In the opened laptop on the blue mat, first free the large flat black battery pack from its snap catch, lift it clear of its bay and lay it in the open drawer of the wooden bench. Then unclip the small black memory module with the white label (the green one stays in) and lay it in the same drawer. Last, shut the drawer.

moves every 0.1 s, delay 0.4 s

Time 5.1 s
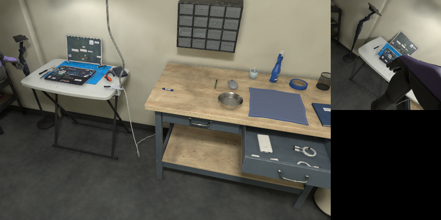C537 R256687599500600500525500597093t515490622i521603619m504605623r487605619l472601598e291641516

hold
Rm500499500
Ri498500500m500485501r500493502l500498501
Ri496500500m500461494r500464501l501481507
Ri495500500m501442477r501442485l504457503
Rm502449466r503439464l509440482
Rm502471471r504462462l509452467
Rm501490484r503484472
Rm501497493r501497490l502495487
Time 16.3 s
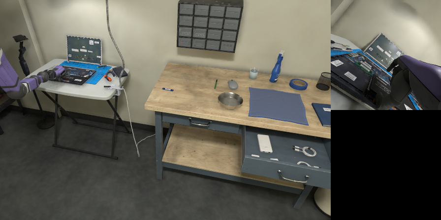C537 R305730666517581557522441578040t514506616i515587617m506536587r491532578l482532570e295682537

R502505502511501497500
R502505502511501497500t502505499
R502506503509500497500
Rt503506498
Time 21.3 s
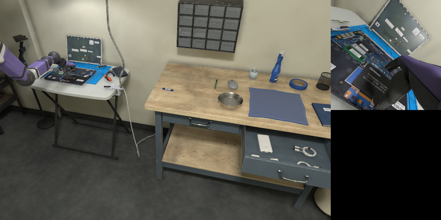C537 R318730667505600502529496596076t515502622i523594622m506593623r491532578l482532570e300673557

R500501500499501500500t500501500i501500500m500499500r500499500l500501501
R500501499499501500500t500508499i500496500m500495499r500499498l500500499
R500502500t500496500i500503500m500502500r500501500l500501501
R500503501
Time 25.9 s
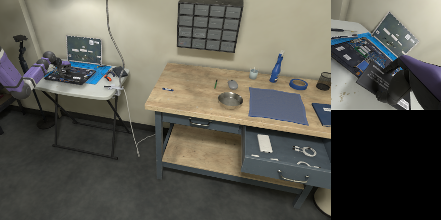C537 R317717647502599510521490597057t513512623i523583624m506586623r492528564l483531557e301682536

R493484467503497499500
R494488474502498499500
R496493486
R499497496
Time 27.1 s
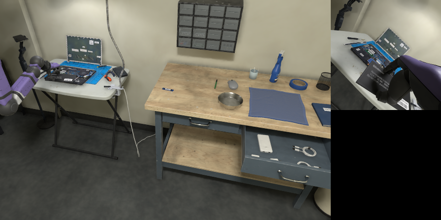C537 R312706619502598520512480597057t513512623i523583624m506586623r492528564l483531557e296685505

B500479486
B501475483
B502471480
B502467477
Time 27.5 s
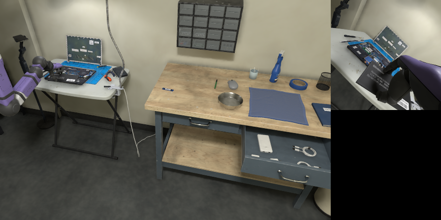C537 R320706618503598520515480597057t513512623i523583624m506586623r492528564l483531557e301685503

B502463475
B503460474
B504456471
B506453469
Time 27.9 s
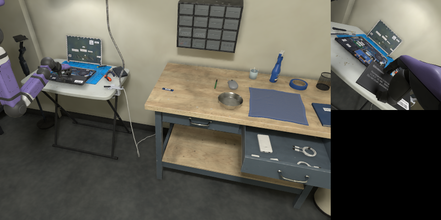C537 R337706614504598519520480596057t513512623i523583624m506586623r492528564l483531557e312685501

B508449467
B509446465
B511443463
B513440461
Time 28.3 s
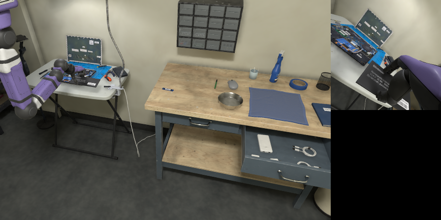C537 R359706608505598519527480594057t513512623i523583624m506586623r492528564l483531557e324685497

B515438460
B518436459
B521434458
B524432456
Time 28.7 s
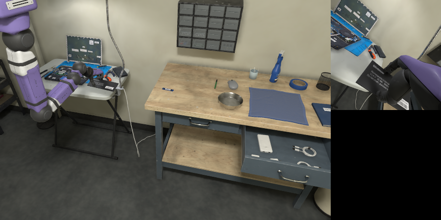C537 R393706598507598518537480591057t513512623i523583624m506586623r492528564l483531557e345685492

B526431455
B529430454
B532430454
B535430454
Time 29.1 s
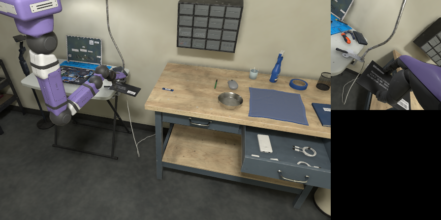C537 R438706583510598517549480585057t513512623i523583624m506586623r492528564l483531557e379685483

B537431454
B540433453
B542434453
B544435453
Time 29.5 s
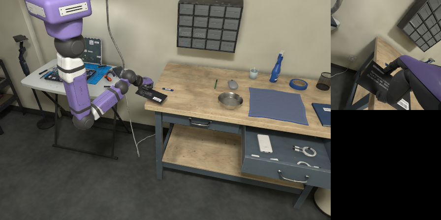C537 R476706569512598516559480579057t513512623i523583624m506586623r492528564l483531557e401685477

B546438454
B547441454
B548443455
B549446456
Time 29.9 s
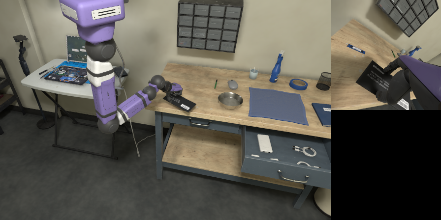C537 R519706550514598514569480570057t513512623i523583624m506586623r492528564l483531557e432685470

B549449457
B548452458
B548456459
B548460460
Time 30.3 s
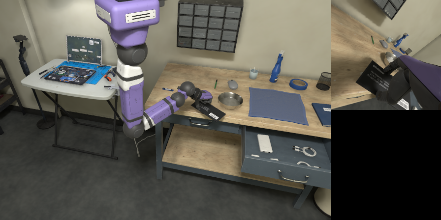C537 R564706529516598512578480559057t513512623i523583624m506586623r492528564l483531557e470685460

B547463462
B545466464
B543469466
B540472468
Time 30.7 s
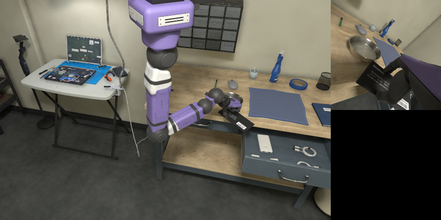C537 R594706513517598510584480550057t513512623i523583624m506586623r492528564l483531557e490685455

B538475470
B536478472
B533481474
B530484476
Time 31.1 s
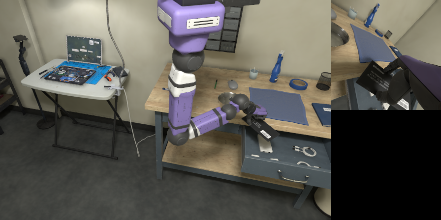C537 R622706497518598508589480541057t513512623i523583624m506586623r492528564l483531557e513685450

B527486478
B524487481
B521490484
B518492487
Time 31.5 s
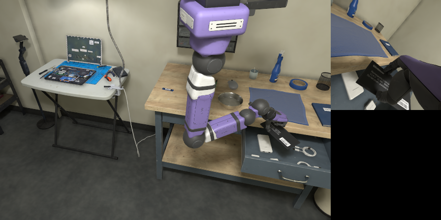C537 R642706484519598507592480534057t513512623i523583624m506586623r492528564l483531557e530685446

B514494489
B510495492
B506497495
B503499498
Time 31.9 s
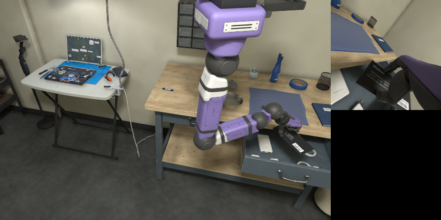C537 R654706476519598506594480529057t513512623i523583624m506586623r492528564l483531557e542685443

hold
hold
hold
hold
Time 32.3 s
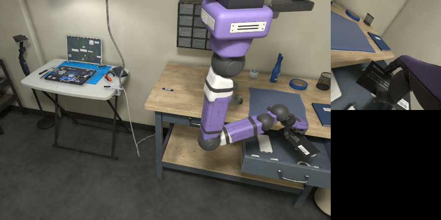C537 R659706472519598505594480527057t513512623i523583624m506586623r492528564l483531557e547685442

R505505503498496500500
R511512506495492500500
R516517508493488501500
R516519509493485501500
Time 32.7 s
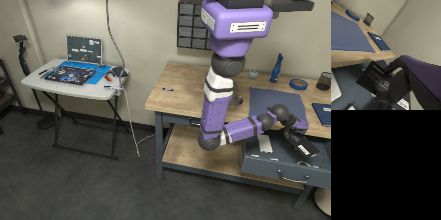C537 R659706472519598506594480527057t513512623i523583624m506586623r492528564l483531557e547685442

R517521508493484501500
R516522508493483502500
R514521507493483502500
R512519505494482502500
